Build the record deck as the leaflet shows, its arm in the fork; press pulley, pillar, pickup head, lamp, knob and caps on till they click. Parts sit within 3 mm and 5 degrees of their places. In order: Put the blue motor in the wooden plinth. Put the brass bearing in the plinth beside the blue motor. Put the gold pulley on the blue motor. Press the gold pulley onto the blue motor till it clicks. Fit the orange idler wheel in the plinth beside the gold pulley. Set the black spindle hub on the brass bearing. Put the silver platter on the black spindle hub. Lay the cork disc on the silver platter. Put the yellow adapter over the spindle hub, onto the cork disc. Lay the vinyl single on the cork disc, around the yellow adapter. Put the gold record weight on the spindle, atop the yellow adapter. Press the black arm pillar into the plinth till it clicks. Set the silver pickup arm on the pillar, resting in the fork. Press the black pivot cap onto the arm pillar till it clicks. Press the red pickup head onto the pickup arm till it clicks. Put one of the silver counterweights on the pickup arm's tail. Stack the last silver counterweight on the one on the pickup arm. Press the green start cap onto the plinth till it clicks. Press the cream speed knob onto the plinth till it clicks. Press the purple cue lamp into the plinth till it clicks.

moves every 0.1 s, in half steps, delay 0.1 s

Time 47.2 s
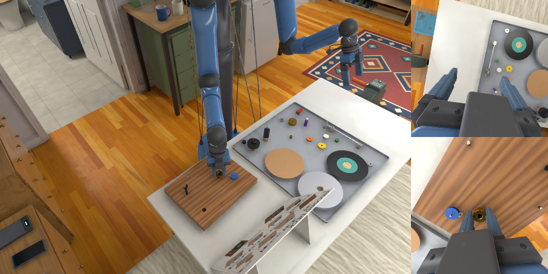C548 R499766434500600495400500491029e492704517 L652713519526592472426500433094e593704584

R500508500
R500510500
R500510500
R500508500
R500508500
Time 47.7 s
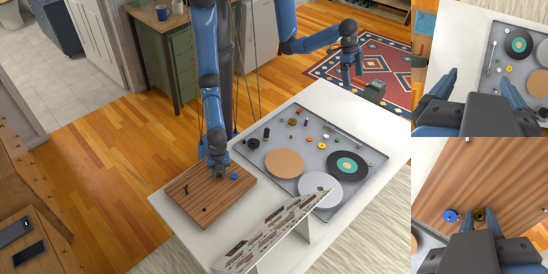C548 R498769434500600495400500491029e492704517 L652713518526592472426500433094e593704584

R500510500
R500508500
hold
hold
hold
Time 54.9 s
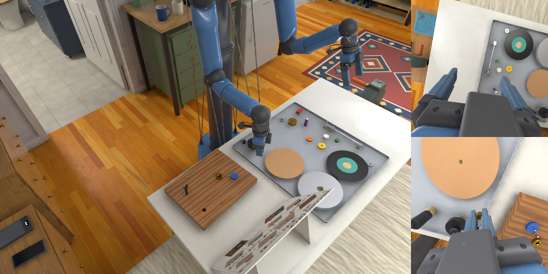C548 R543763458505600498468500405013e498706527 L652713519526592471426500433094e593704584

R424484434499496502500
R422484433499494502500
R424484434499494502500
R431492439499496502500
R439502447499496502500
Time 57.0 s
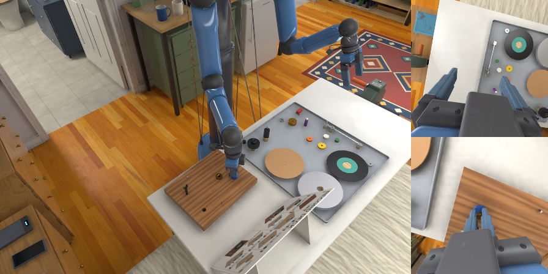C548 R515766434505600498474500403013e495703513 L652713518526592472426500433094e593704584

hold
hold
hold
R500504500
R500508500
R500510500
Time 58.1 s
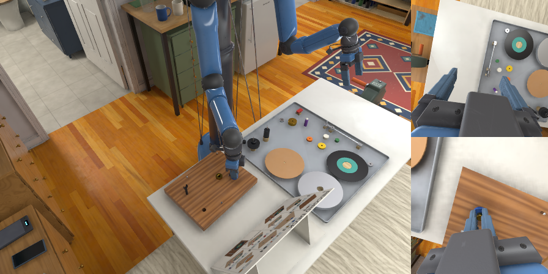C548 R515768434505600498474499403013e495703513 L652713519526592471426500433094e593704585

R499528502
R498502499
hold
hold
hold
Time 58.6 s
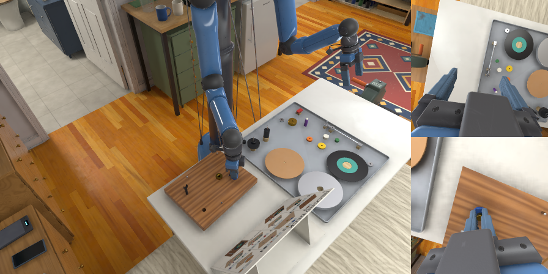C548 R515768434505600498474500403013e495703513 L652713518526592472426500433094e593704585

hold
R500502500
R499502502500500500510
R499500502
hold
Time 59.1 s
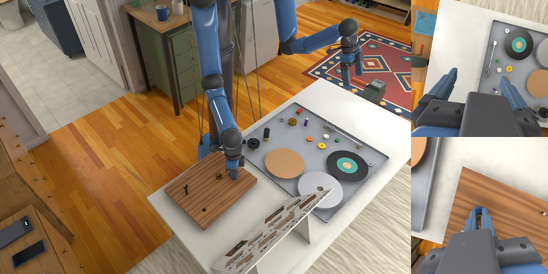C548 R515768434505600498474499403013e495703513 L652713519526592472426500433094e593704584

R500498500
R502496501
R502494501
R500494500
R500490500
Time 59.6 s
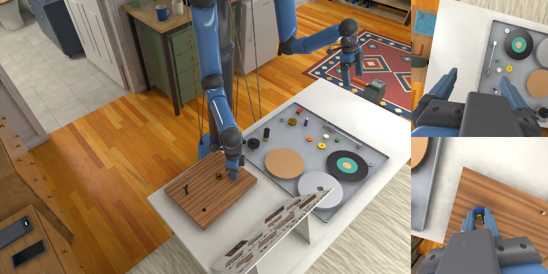C548 R515768434505600498474500403023e495703514 L652713519526592472426500433094e593704584

R500486500
R499480502
R499480502
R498486503
R496492502
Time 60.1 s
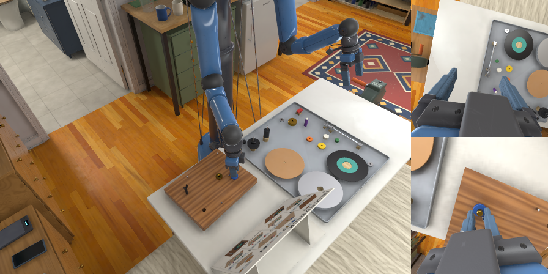C548 R515763435505600498474500403023e495703514 L652713519526592472426500433094e593704584

R497496500
hold
hold
R500500500500500500477
hold
hold
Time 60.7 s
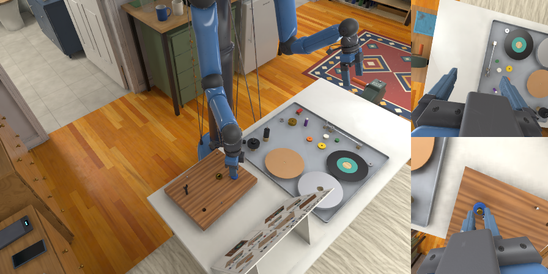C548 R515763435505600498474500403020e495703514 L652713518526592472426500433094e593704584

hold
hold
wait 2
R500504500
R500508500
R500510500
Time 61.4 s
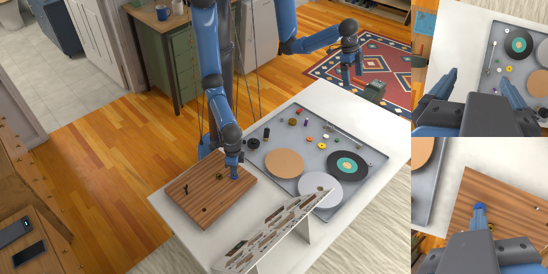C548 R515763435505600498474500403000e495703514 L652713519526592472426500433094e593704584

R500508500
R500508500
R500510500
R499512502
R499516502
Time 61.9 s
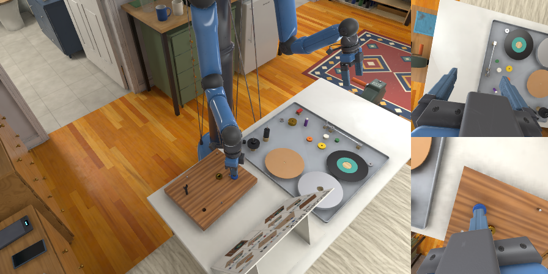C548 R515765435505600498474499403000e495703514 L652713519526592471426500433094e593704584

R500520500
R500522500
R500526500
R500528500
hold
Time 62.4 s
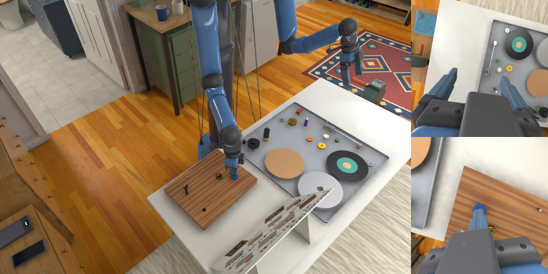C548 R515765435505600497474499403000e495703513 L652713519526592471426500433094e593704585

hold
R499516502
R499504502500500500500
R499502502
hold
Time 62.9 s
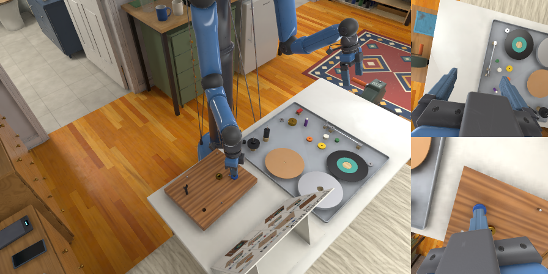C548 R515765435505600497474499403000e495704514 L652713519526592472426500433094e593704585

hold
R499500502500500500540
R500500500500500500540
R501500498500500500540
R500498500500500500540
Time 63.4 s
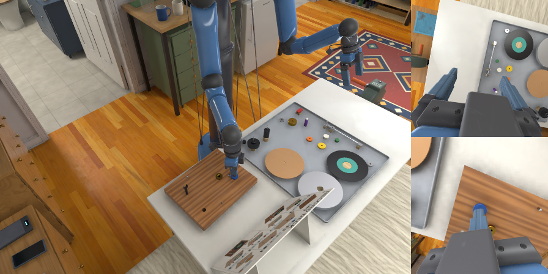C548 R515765435505600497474499403000e495704515 L652713519526592471426500433094e593704584

R499498502500500500534
R502496501
R503482502
R509470504
R537476514
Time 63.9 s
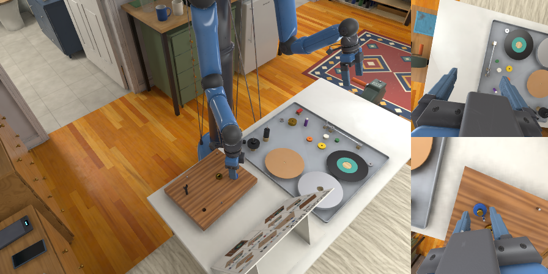C548 R515763435505600497474499403044e495704515 L652713519526592472426500433094e593704584

R569488524500502500500
R587500532
R594510537502502501500
R594514540503502500500
R593512538501502498500
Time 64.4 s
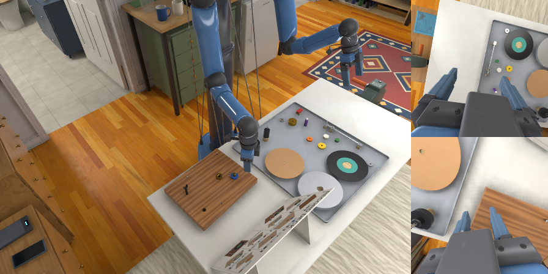C548 R533761442504600497473499404044e499704517 L652713519526592472426500433094e593704584

R591512542
R591512544501502498500
R590512549501504498500
R589512551
R586510551500502500500
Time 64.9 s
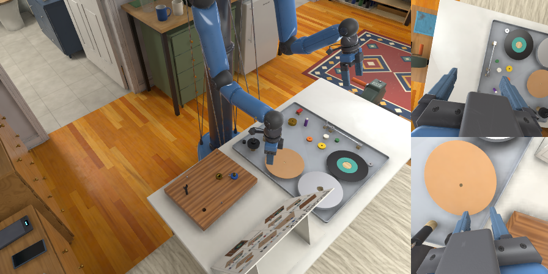C548 R559765453504600498471499404044e507703518 L652713518526592472426500433094e593704584

R587510554500502500500
R586512555501502498500
R585512557501502498500
R581512559501502498500
R578510562501502498500
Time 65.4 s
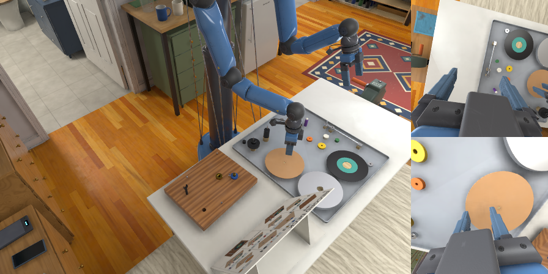C548 R583768468504600498469499405044e517700518 L652713519526592472426500433094e593704584

R579510565
R576510566500502500500
R569510561
R561508555501502498500
R546506542
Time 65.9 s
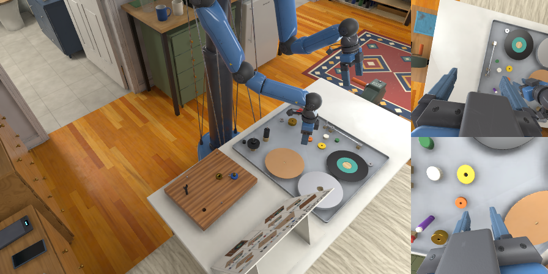C548 R604771486504600498467499406044e530695520 L652713519526592472426500433094e593704584

R531504529
R517502514
hold
hold
hold
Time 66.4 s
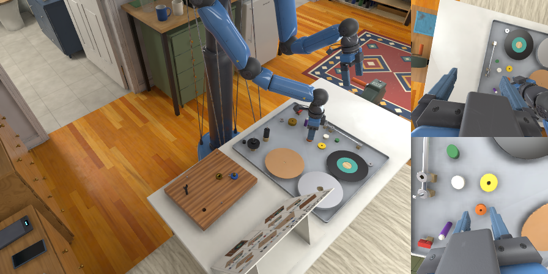C548 R611772492504600498466500406044e537692521 L652713519526592472426500433094e593704584

hold
R498508499
R498518499
R500524497
R501526498
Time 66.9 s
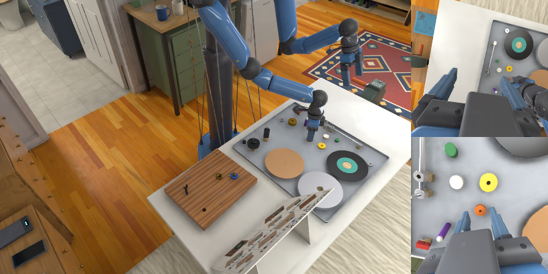C548 R611774492505600498466500406044e537692521 L652713519526592472426500433094e593704584

R500522500498502499500
R499516502
R499508502500500500500
hold
hold
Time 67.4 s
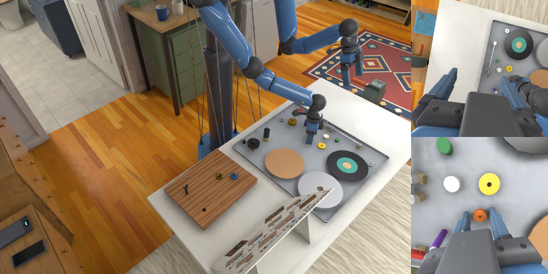C548 R611780492505600498466500406044e539690520 L652713519526592472426500433094e593704584

hold
R500500500500500500460
R500500500500500500460
R500498500500500500460
R500498500500500500461
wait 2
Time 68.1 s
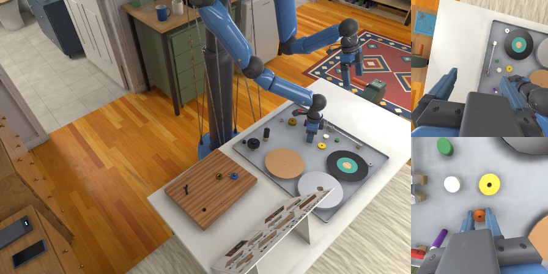C548 R611780492505600498466500406027e539690520 L652713519526592472426500433094e593704584

R498490499
R497470498
R486458485500494500500
R470456467500484500500
R457460450500480500500
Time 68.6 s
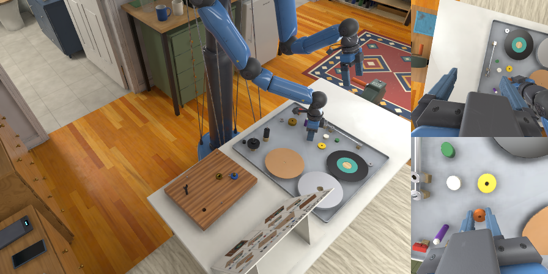C548 R610774491505600498468500405026e536692520 L652713519526592472426500433094e593704584

R451466441500478500500
R455472446500478500500
R464478460500482500500
R480486476499490502500
R492494490
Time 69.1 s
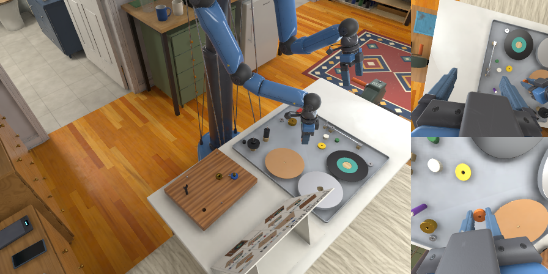C548 R599765477506600499486500401026e526697518 L652713518526592472426500433094e593704584

hold
R500500500500500500500
hold
B500497497
B498488488
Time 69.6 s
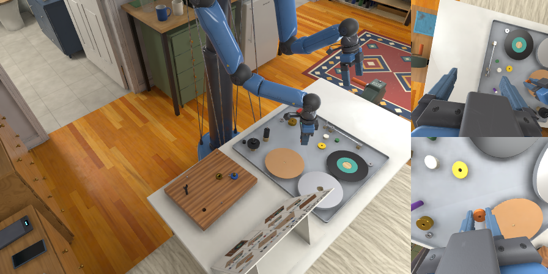C548 R598765476505600499488500401026e526697517 L652713519526592472426500433094e593704584

B496477476
B494466465
B492457457
B491452452
B491451450
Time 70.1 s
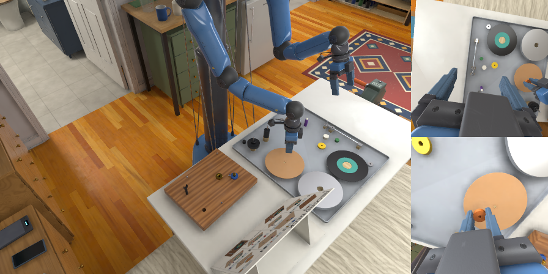C548 R574765463505600498478499403026e506697511 L633713500522592469419500441094e579704571

B491454453
B492460459
B494469467
B496480478
hold
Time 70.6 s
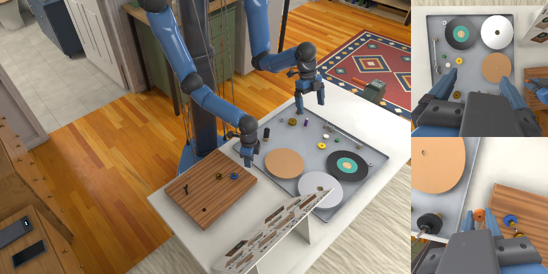C548 R529765447505600498462500408026e472697505 L593713473518592466411501455094e554704552

hold
hold
R506500502
hold
hold
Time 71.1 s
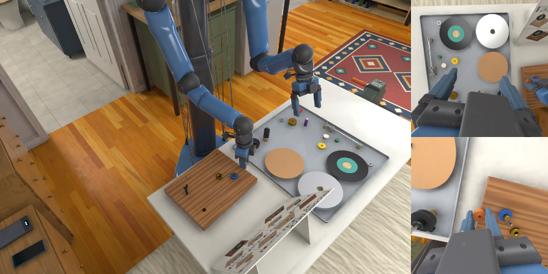C548 R527765446504600498461500408026e469697505 L592713472517592465410500456094e552704551

hold
hold
hold
hold
R498480499
